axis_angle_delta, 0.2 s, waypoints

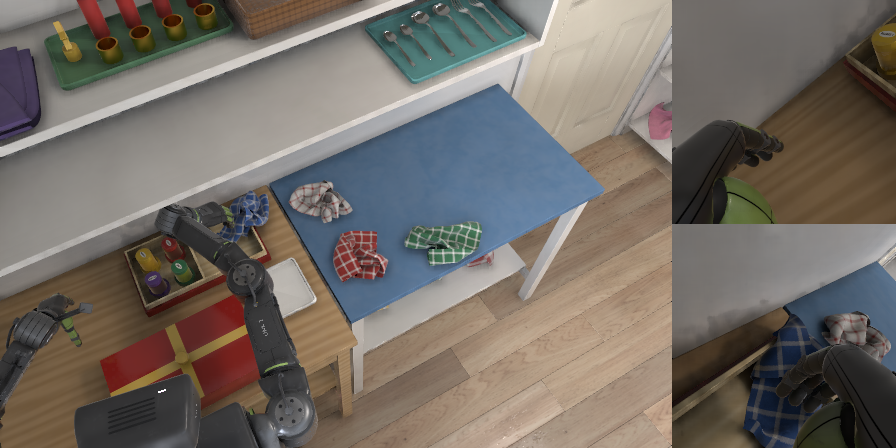R 690 -230 873, 3 0 -100, 39 -92 1, 51, tips 15 13 124, 21 79 126, 4 80 125, -12 79 121, -27 81 109. L 541 180 937, 0 0 -100, -100 0 0, 96, tips 15 12 123, 21 -106 124, 4 -106 125, -13 -107 122, -28 -104 102. Base. Camera -255 -215 2206, 50 -21 -84, -44 -90 -4

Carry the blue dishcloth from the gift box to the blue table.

right position: 0.2 -0.2 -0.8; rotation: 0.54 -0.81 -0.24 0.6; gripper: 3.9; thumb: 0.0 0.6 -0.1; index: 0.0 -0.3 -0.1; middle: 0.0 -0.2 -0.1; ring: 0.0 -0.1 0.0; little: 0.0 0.1 0.0
left position: 0.0 0.0 0.0; rotation: -0.99 0.09 -0.10 0.1
